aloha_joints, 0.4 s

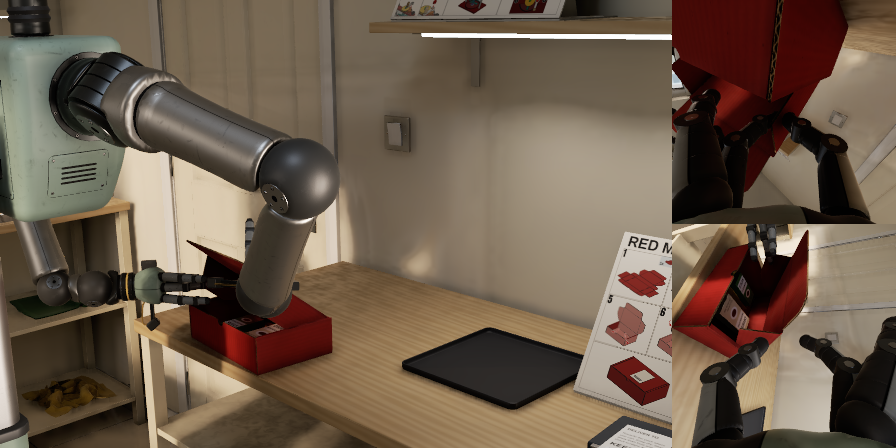R joints 45 78 -113 126 30 13 45, 378 -139 198, 54 81 -20, 16 14 98, 36, tips 0 -28 145, 23 102 129, 0 26 147, -23 101 131. L joints 33 52 -117 99 69 10 -34, 437 151 116, 80 -60 1, 60 79 -10, 0, tips 0 6 144, 23 -77 146, 0 -9 147, -23 -84 143. Torso joints 922. Base. Camera -541 -1432 685, 63 74 -24, 76 -65 -3
[0.572, 0.912, -2.041, 1.722, 1.209, 0.168, -0.601, 0.00, 0.000, 0.006, 0.144, 0.023, -0.077, 0.146, 0.000, -0.009, 0.147, -0.023, -0.084, 0.143, 0.779, 1.353, -1.967, 2.207, 0.528, 0.226, 0.779, 0.28, 0.000, -0.028, 0.145, 0.023, 0.102, 0.129, 0.000, 0.026, 0.147, -0.023, 0.101, 0.131, 0.922, 0.000, 0.000, 0.000]

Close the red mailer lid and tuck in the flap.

[0.574, 0.913, -2.042, 1.723, 1.205, 0.169, -0.598, 0.00, 0.000, -0.004, 0.139, 0.023, -0.077, 0.146, 0.000, 0.023, 0.125, -0.023, -0.089, 0.140, 0.801, 1.296, -1.913, 2.209, 0.459, 0.215, 1.050, 0.29, 0.000, -0.028, 0.145, 0.023, 0.103, 0.129, 0.000, 0.026, 0.147, -0.023, 0.103, 0.128, 0.921, 0.000, 0.000, 0.000]
